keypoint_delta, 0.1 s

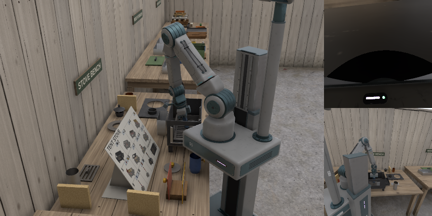R 127 860 1568, 26 96 -4, 13 0 99, 8. Base. Camera 1625, -1 43 90, 100 2 0

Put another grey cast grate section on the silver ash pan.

R499500500498500484502500514 B500500500
